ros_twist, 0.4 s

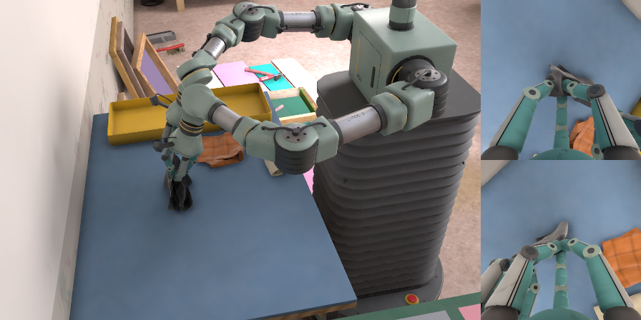R 669 19 138, 36 0 -93, -80 -52 -30, 1, tips 0 -6 146, 7 2 145, -10 6 147. L 669 122 119, 35 0 -94, 82 -49 31, 2, tips 0 10 146, 5 -4 147, -10 -4 146. Base. Camera 619 1151 961, -10 -78 -62, -98 16 -5

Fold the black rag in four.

right_twist: {linear: {x: -0.071, y: -0.001, z: -0.023}, angular: {x: 0.00, y: -0.02, z: 0.00}}
right_gripper: {position: 0.008}
right_thumb: {thumb_x: 0.000, thumb_y: 0.000, thumb_z: 0.000}
right_index: {index_x: 0.000, index_y: 0.000, index_z: 0.000}
right_middle: {middle_x: 0.000, middle_y: 0.000, middle_z: 0.000}
left_twist: {linear: {x: -0.071, y: 0.000, z: -0.024}, angular: {x: 0.00, y: -0.01, z: 0.00}}
left_gripper: {position: 0.008}
left_thumb: {thumb_x: 0.000, thumb_y: 0.000, thumb_z: 0.000}
left_index: {index_x: 0.000, index_y: 0.000, index_z: 0.000}
left_middle: {middle_x: 0.000, middle_y: 0.000, middle_z: 0.000}
cmd_vel: {linear: {x: 0.000, y: 0.000}, angular: {z: 0.000}}
